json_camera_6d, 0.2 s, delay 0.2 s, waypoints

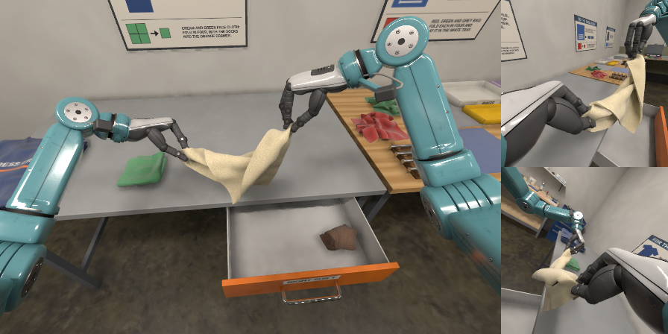R 85 -96 469, -27 67 69, -92 -40 3, 0, tips 20 34 124, 22 50 126, 5 44 124. L -163 -33 538, 62 71 34, -50 69 -52, 0, tips 16 -37 125, 22 -50 126, 4 -44 124. Base. Head -6 46. Camera 1407, 0 -70 -72
{"right": {"position": [0.085, -0.096, 0.469], "rotation": [-0.295, 0.623, -0.725, -0.916, -0.399, 0.030], "gripper": 0.000, "thumb": [0.020, 0.034, 0.124], "index": [0.022, 0.050, 0.126], "middle": [0.005, 0.044, 0.124]}, "left": {"position": [-0.163, -0.033, 0.538], "rotation": [0.608, -0.151, -0.780, -0.502, 0.688, -0.524], "gripper": 0.000, "thumb": [0.016, -0.037, 0.125], "index": [0.022, -0.050, 0.126], "middle": [0.004, -0.044, 0.124]}, "base": [0.000, 0.000, 0.000], "head": [-0.101, 0.799]}

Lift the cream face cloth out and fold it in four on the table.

{"right": {"position": [0.085, -0.097, 0.468], "rotation": [-0.293, 0.624, -0.724, -0.917, -0.398, 0.028], "gripper": 0.000, "thumb": [0.020, 0.074, 0.104], "index": [0.017, 0.021, 0.109], "middle": [0.005, 0.035, 0.117]}, "left": {"position": [-0.162, -0.033, 0.537], "rotation": [0.606, -0.151, -0.781, -0.506, 0.685, -0.524], "gripper": 0.000, "thumb": [0.021, -0.078, 0.102], "index": [0.018, -0.024, 0.111], "middle": [0.006, -0.033, 0.117]}, "base": [0.000, 0.001, 0.000], "head": [-0.102, 0.801]}
